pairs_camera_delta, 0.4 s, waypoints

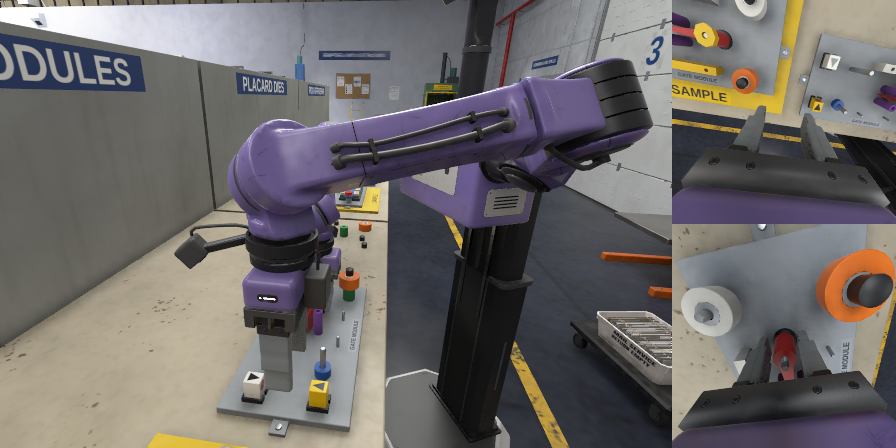R -42 168 730, -2 93 36, 99 7 -13, 39. L -55 149 380, -2 94 35, 15 -34 93, 50. Base. Camera 1307, 2 -94 -35

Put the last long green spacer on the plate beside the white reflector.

R: position x=+0 y=-72 z=-20 rotation rx=-0.1 ry=+0.0 rz=+0.0 grip=+11 | L: position x=+0 y=+0 z=+0 | base forward=+0 left=+0 turn_left=+0.0
